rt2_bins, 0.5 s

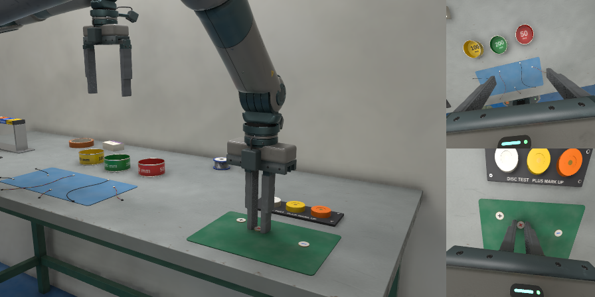R 545 -593 14, 0 0 -100, 0 -100 0, 19. L 595 -94 250, 0 0 -100, 0 -100 0, 128. Camera -103 -972 339, 79 57 -22, 59 -81 0

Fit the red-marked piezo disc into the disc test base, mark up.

0 171 143 155 128 128 128 222 128 128 128 128 128 128 0
